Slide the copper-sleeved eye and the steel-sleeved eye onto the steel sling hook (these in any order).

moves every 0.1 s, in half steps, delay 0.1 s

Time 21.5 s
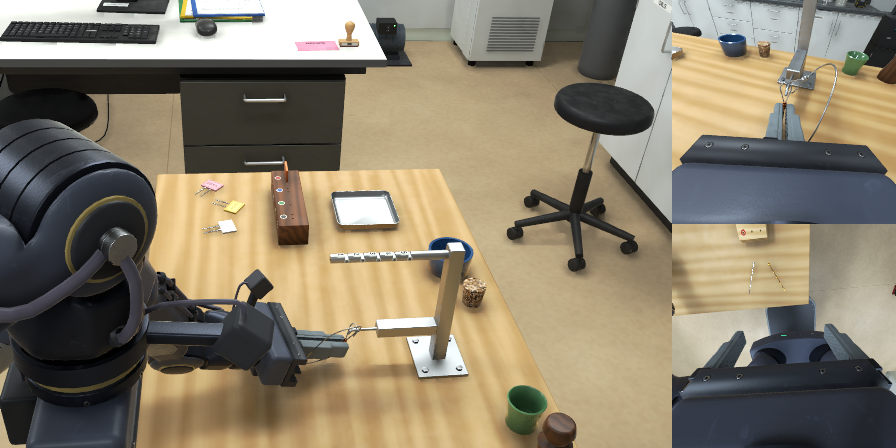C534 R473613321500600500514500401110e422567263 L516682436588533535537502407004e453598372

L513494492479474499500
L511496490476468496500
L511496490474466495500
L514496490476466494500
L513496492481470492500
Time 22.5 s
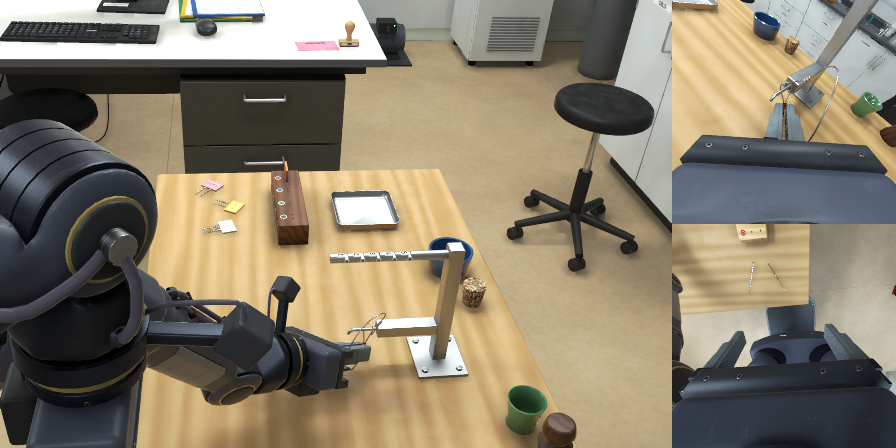C534 R473613321500600500514500401110e422567263 L522681433571541557569472434004e455595358

hold
hold
L497496501
hold
hold
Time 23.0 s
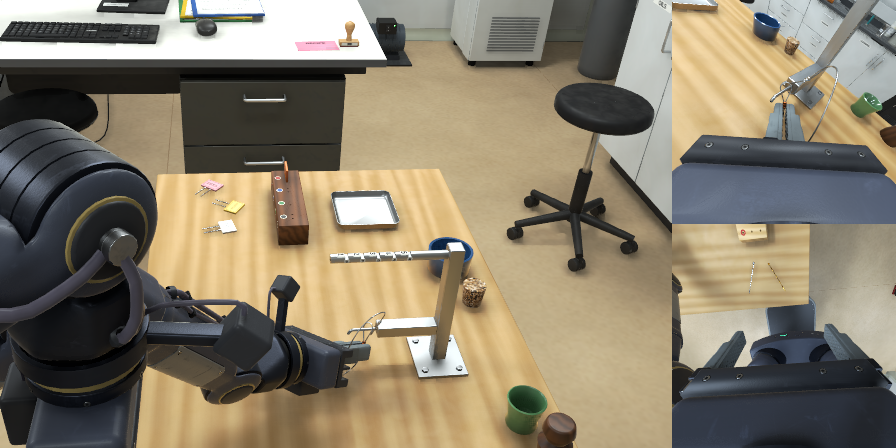C534 R473613321500600500514500401110e422567263 L522681433571541557569472433004e455595358

hold
hold
L499498497500500500512
hold
hold
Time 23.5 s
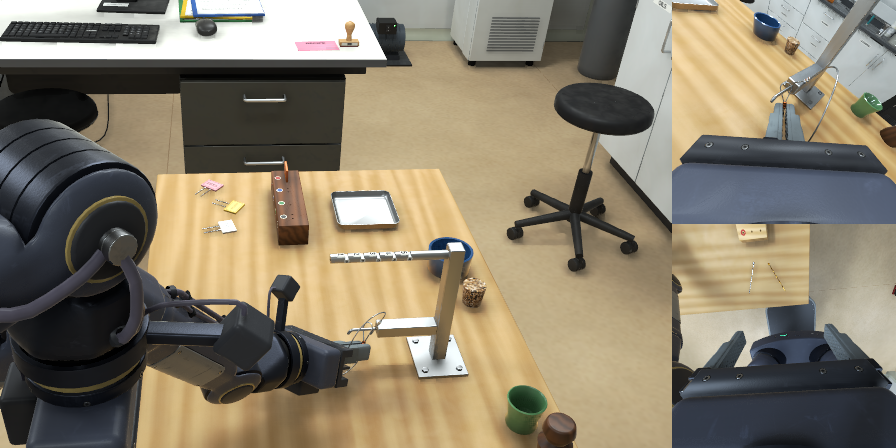C534 R473613321500600500514500401110e422567263 L522681433571541557569472433004e455595358

hold
hold
hold
L493494493
L484488485
L476482478
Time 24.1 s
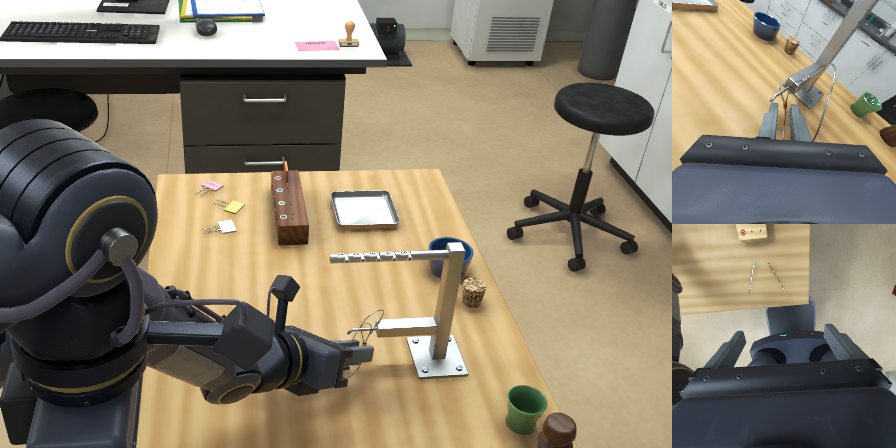C534 R473613321500600500514500401110e422567263 L522681433571541557569472433016e454595358

L470478473
L464472467
L460468462
L455464456500500500515
L448462452e449456469
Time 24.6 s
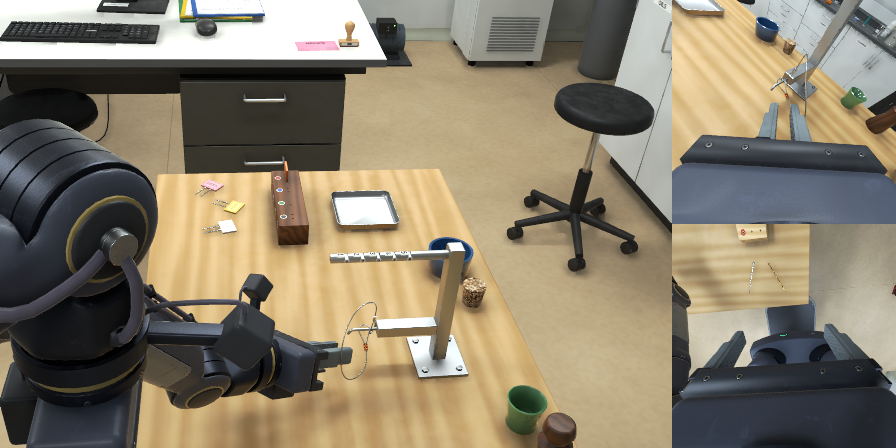C534 R473613321500600500514500401110e422567263 L513674425571541557569472433016e448587352

L448462452500500500534e446458470
L453466458e450464470
L467476469e465478480
L484490487e485492490
Le499500497
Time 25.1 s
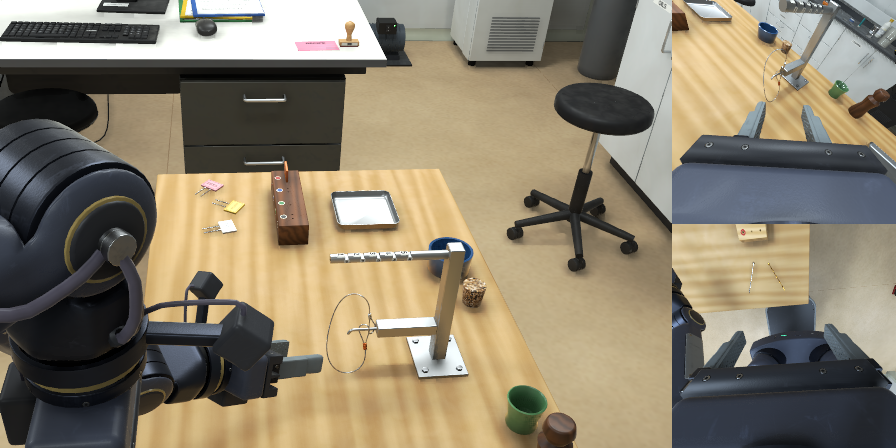C534 R473613321500600500514500401110e422567263 L501665413571541557569472433050e434576344

hold
hold
hold
hold
hold
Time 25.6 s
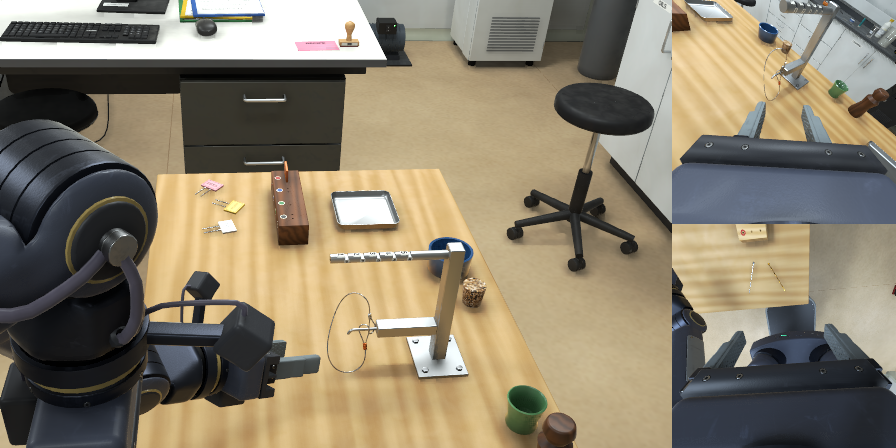C534 R473613321500600500514500401110e422567263 L501666414571541557569472433050e434576344

hold
hold
hold
hold
hold
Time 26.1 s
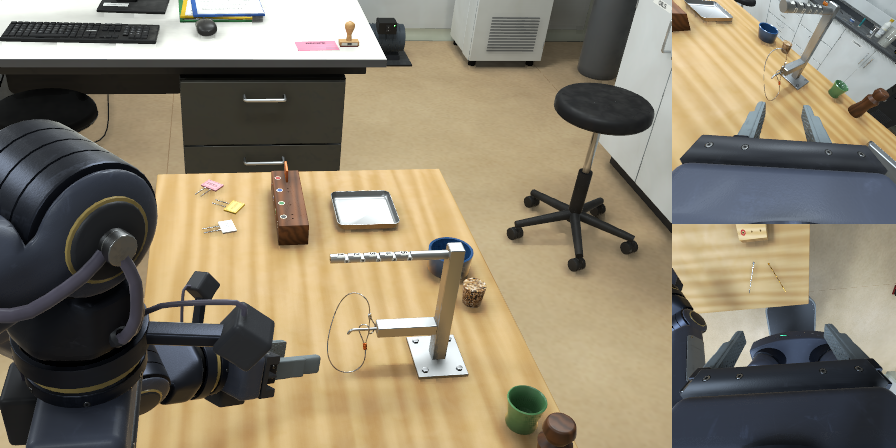C534 R473613321500600500514500401110e422567263 L501666414571541557569472433050e434576344

done
